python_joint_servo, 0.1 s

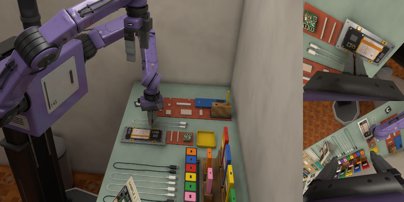R joints 143 -2 76 59 93 134 -168, 418 59 494, 0 0 -100, 0 100 0, 94. L joints 121 59 41 127 -70 -74 -155, 393 237 72, 1 0 -100, -84 -54 0, 7. Torso joints 749. Base. Camera 837 -819 955, -32 76 -56, 92 39 0
right.servo_j([2.489, -0.032, 1.324, 1.023, 1.631, 2.331, -2.937])
right.gripper.move(0.094)
left.servo_j([2.112, 1.035, 0.709, 2.218, -1.223, -1.296, -2.712])
left.gripper.move(0.007)
torso.move(0.749)
base.move(0.000, 0.000, 0.000)

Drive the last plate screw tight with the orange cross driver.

right.servo_j([2.490, -0.033, 1.324, 1.020, 1.631, 2.333, -2.939])
left.servo_j([2.155, 1.048, 0.693, 2.224, -1.190, -1.325, -2.626])
left.gripper.move(0.000)
